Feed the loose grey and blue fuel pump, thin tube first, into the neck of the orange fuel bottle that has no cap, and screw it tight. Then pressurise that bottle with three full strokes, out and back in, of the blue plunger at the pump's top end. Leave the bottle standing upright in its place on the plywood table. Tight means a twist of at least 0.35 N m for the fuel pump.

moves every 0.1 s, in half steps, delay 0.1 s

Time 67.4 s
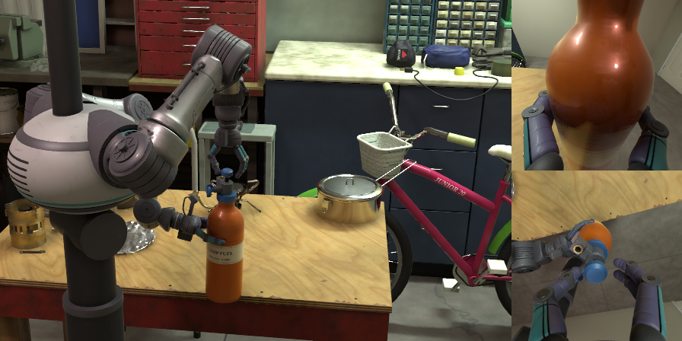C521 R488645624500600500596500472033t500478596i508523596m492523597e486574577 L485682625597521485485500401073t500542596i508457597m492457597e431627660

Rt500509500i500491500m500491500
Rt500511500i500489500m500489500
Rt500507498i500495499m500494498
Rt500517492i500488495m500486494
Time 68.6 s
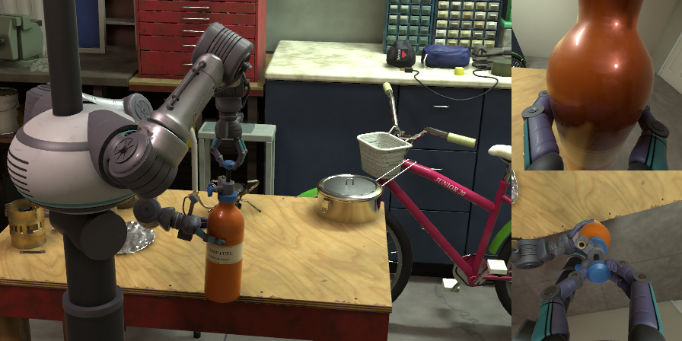C521 R488639624500600500596500472016t500487595i508513596m492514596e487572574 L485682625597521485485500401073t500542596i508457597m492457597e431627660

R500438497
R500462500
hold
R500508500
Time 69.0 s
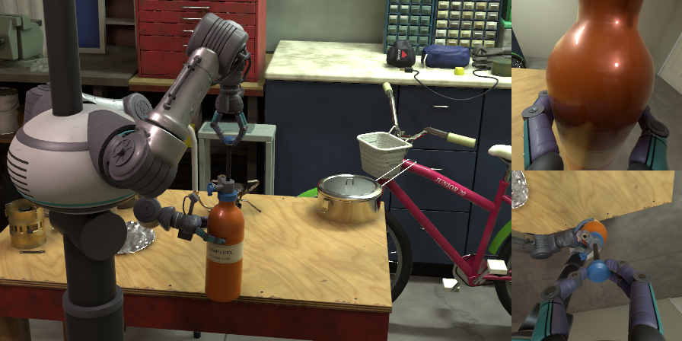C521 R488627624500600500596500472016t500487595i508514596m492515597e485568571 L485681625597520485485500401073t500542596i508457597m492457597e431627660

R499528498
R497554500
R496574501e514528522
R496580501
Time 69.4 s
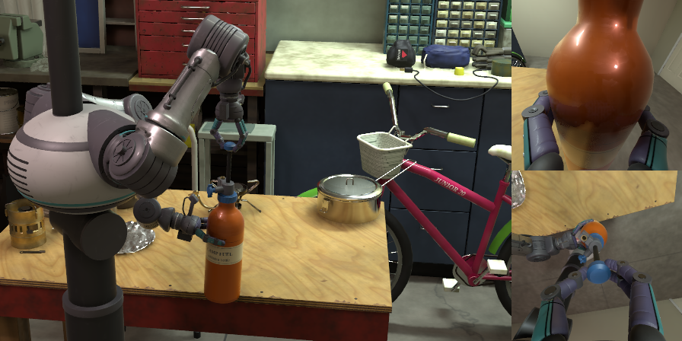C521 R488633624500600500596500472016t500487595i508514596m492515596e485569572 L485682625597521485485500401073t500542596i508457597m492457597e431627660

R497574500
R496548498i500479490m500477489
hold
R499486498
